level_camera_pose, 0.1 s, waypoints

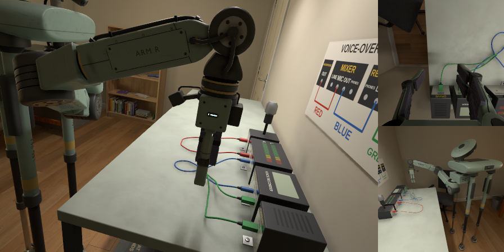R 62 224 374, 0 100 0, 21 0 98, 70. Base. Camera 381, 5 36 93, 99 -14 0
R515556344500600500521500598070 B500500500

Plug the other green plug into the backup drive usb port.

done
